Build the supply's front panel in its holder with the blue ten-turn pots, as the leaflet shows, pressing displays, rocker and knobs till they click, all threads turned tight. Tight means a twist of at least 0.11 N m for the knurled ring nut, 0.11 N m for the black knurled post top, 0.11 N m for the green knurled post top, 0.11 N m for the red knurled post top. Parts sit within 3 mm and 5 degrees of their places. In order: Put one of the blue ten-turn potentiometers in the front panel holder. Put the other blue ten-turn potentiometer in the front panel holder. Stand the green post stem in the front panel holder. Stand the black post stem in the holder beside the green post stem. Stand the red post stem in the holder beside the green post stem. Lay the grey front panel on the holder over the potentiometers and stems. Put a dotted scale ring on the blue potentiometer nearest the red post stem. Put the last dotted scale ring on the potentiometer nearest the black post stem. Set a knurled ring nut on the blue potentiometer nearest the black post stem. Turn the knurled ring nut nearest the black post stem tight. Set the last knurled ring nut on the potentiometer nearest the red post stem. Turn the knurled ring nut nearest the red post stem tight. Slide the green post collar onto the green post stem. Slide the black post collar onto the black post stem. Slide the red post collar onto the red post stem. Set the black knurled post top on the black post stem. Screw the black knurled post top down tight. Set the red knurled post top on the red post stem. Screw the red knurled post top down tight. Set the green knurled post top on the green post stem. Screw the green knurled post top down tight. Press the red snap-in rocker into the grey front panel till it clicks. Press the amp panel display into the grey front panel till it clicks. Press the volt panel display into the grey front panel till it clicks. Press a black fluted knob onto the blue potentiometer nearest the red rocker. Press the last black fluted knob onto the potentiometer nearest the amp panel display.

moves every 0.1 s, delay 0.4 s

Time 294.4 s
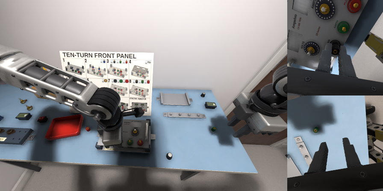C545 R578588297500600500495500400031e630532247 L477604293499600500481500402014e412519299 E500546

L500500500500559500500
L500501500500559500500e504493500
L500501500500559501500
L500500500500559501500
L500500500499559501500
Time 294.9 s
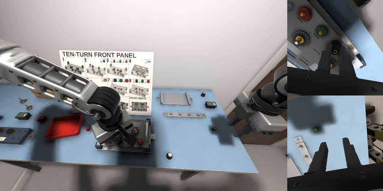C545 R578588297500600500495500400031e630532247 L477604293500600501403500474014e413516299 E500546

L500501500499559501500e504495501
L500501500500559501500
L500501500500560501500
L500501500500556500510e503495500
L500500500500535500506
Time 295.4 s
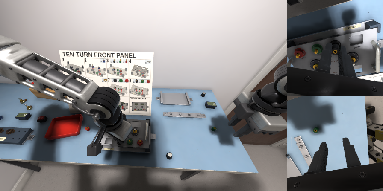C545 R578588297500600500495500400031e630532247 L477604293500600500426500567014e415513299 E500546

L500500500500508500500
L500500500500477500500
L500500500500453500500
L500500500500442500500e498504500
L500500500500440500500
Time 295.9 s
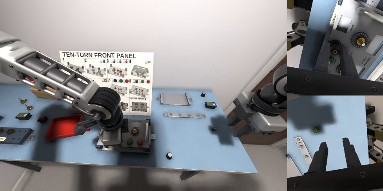C545 R578589297500600500495500400031e630532247 L477604293500600500485500599020e416511299 E500546

L500500500500440500500
L499500500500440500500e497504500
L500500500501440500500
L500501500501440500500
L500501500500440499500e497505499
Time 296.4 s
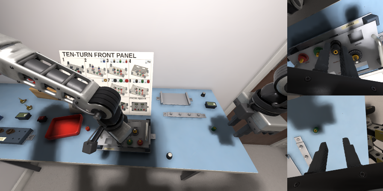C545 R578588297500600500495500400031e630532247 L477604293499600500406499534020e415514299 E500546

L500500500500440499500
L500499500500440500500
L500500500500440500500
L500500500501440500500e498504500
L500500500501440500500
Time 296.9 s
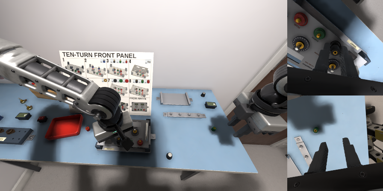C545 R578588297500600500495500400031e630532247 L477604293500600500421500438020e413516299 E500546

L500500500500440500500
L500500500500440500500e498505500
L500500500501440500500
L500500500501440500500
L500501500500440500500e496507499
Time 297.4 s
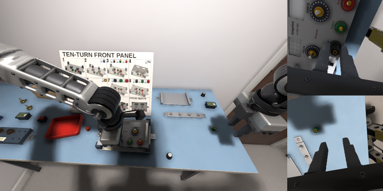C545 R578588297500600500495500400031e630532247 L477604293499600500522500402020e411520299 E500546

L500500500500440500500
L500500500501440500500e499503500
L500500499501440500500
L500500499500440500500
L500500500500440500500
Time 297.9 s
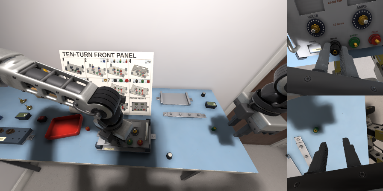C545 R578588297500600500495500400031e630532247 L477604293500600500599500489020e410523298 E500546

L500500501501440500500e497507499
L500500501501445500500
L500500500500465500500
hold
L500500500500498500500
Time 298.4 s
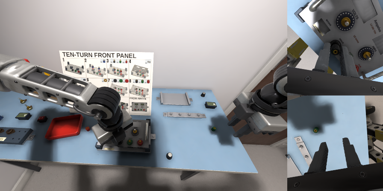C545 R578588297500600500495500400031e630532247 L477603293500600500554500584020e409526298 E500546

hold
hold
L500500500500501500489
hold
L500500500500500500500
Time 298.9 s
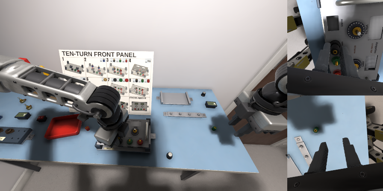C545 R578587297500600500495500400031e630532247 L477603293499600500535500594020e408528298 E500546

hold
L500500500500504500494e502495501
L500500500500525500504
L500501500500547500500
L500500500499558500500
L500500500499560500500e504491501
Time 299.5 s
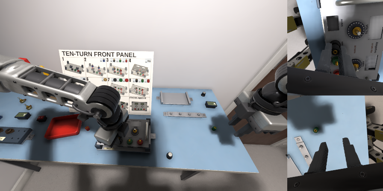C545 R578589297500600500495500400031e630533247 L477605293499600500542500591015e409528298 E500546

L500500500500560500500
L500500499500560500500
L500500500500560500500
L500500500500560500500e502492500
L500500500500560500500
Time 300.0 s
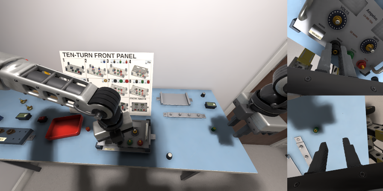C545 R578589297500600500495500400031e630532247 L477605293500600500599500517015e410524298 E500546

L500500500499560501500
L500500500499560501500e505492502
L500500500500560500500
L500500500500560500500
L500500500500560500500e503494500
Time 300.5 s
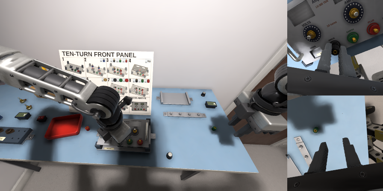C545 R578588297500600500495500400031e630532247 L477604293500600500558500419015e411521298 E500546

L500500500499560500500
L500500500500560500500
L500500500500560500500e502494500
L500500500500560500500
L500500500500560501500
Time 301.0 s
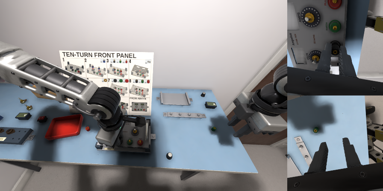C545 R578588297500600500495500400031e630532247 L477604293500600500452500412015e413517299 E500546

L500500500500560501500e505493501
L500500500499560500500
L500500500499560500500
L500500500500560500500e504494500
L500500500500560500500
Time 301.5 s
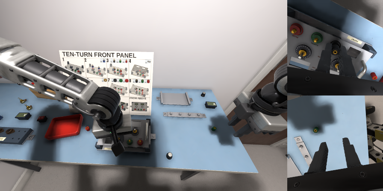C545 R578588297500600500495500400031e630532247 L477604293500600500400500506015e414515299 E500546

L500500500500560501500
L500499500500556501510
L500499500500535500505
L500500499500508499500
L500500499500477499500e499500499
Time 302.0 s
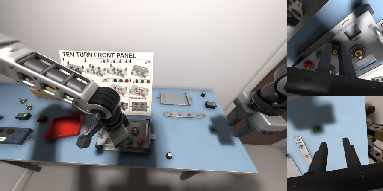C545 R578588297500600500495500400031e630532247 L477604293499600500472500596015e416512299 E500546

L500500500500453500500
L500500501500442500500
L500500500500440500500e498504501
L500500500500440500500
L501500500500440500500
